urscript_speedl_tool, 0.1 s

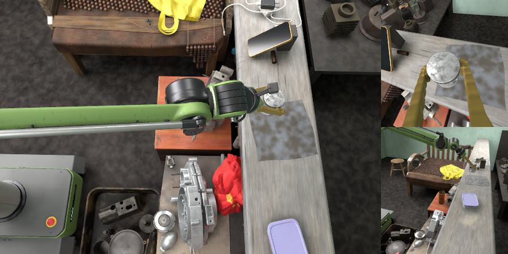R 261 798 375, 63 71 32, 45 0 -89, 66. Camera 1648, 1 94 34, 100 -1 0

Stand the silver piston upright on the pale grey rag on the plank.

speedl(in_tool([-0.003, 0.168, 0.065, -0.04, -0.01, -0.01]), a=5)
rq_move(104)
